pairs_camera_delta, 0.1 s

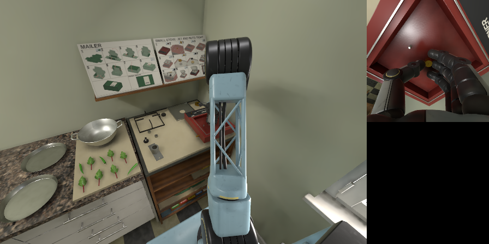R 204 0 1018, 2 75 66, 38 -62 69, 14, tips 0 -18 174, 30 8 175, 0 19 178, -30 8 174. Camera 724, 0 -78 -63

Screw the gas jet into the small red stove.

position x=-2 y=+0 z=+2 rotation rx=+0.1 ry=+0.1 rz=+0.0 grip=+3 thumb thumb_x=+0 thumb_y=-1 thumb_z=-1 index index_x=+0 index_y=+3 index_z=+0 middle middle_x=+0 middle_y=+2 middle_z=+0 ring ring_x=+0 ring_y=+3 ring_z=+0
